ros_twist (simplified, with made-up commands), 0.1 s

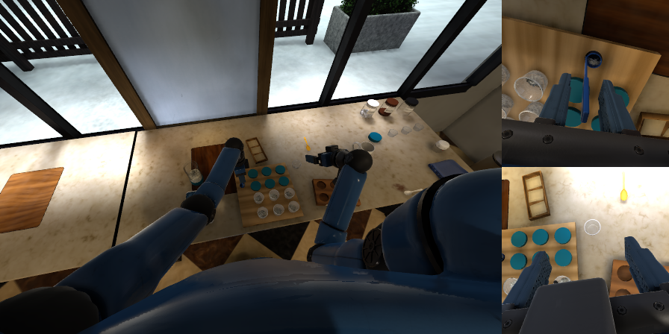R 502 -385 289, 66 6 -75, 9 -100 0, 94. L 557 -50 112, -11 -9 -99, 99 2 -11, 36. Base. Head -10 57. Camera 99 -13 922, 53 -10 -84, -18 -98 0

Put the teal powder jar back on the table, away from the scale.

right_twist: {linear: {x: 0.000, y: 0.000, z: 0.000}, angular: {x: 0.00, y: 0.00, z: 0.00}}
right_gripper: {position: 0.094}
left_twist: {linear: {x: 0.006, y: 0.004, z: 0.056}, angular: {x: 0.00, y: 0.00, z: 0.00}}
left_gripper: {position: 0.050}
cmd_vel: {linear: {x: 0.000, y: 0.000}, angular: {z: 0.00}}
head: {pan: 0.00, tilt: 0.00}
